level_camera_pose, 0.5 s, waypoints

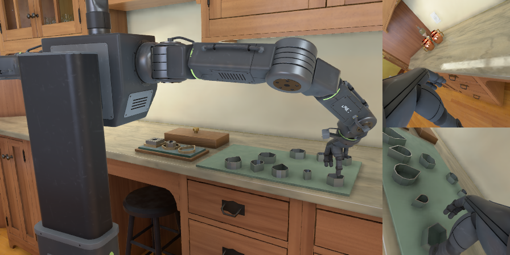R 423 343 905, -1 100 1, 6 -1 100, 60, tips 12 3 104, 20 76 106, 5 75 105, -8 34 55, -18 32 50. L -646 202 1334, 0 100 0, 33 0 -94, 81, tips 13 10 103, 18 -89 104, 3 -90 105, -11 -90 102, -24 -88 86. Base. Camera 403, -1 22 98, 100 3 0
R606586476499600501506499600060t500500500i500500500m500500500r500500500l500500500 L338550584500600500533500406081t500500500i500500500m500500500r500500500l500500500 B500500500

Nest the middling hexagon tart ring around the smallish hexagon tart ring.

R607586475500600501506499600060r500500499l500500499
